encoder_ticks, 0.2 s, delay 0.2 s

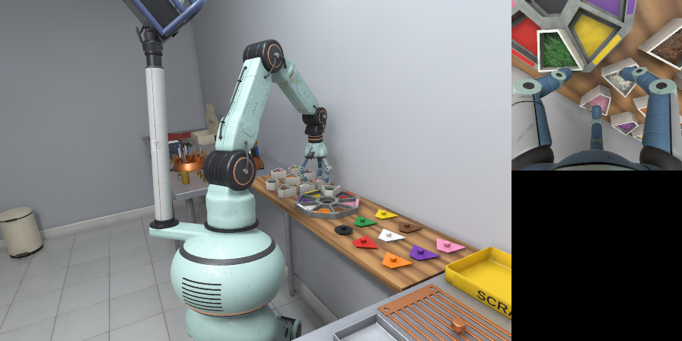R joints 22 19 108 5 43 -83, 411 -170 72, 0 -1 -100, 54 84 0, 81, tips 0 -49 146, 42 24 147, -42 24 146. Torso joints 217. Camera -854 -420 512, 88 36 -29, 36 -93 -9
2295,2269,3279,2105,2536,1107,81,0,-49,146,42,24,147,-42,24,146,217

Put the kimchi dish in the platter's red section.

2155,2319,3176,2077,2579,1311,82,0,-49,146,42,24,147,-42,24,146,217
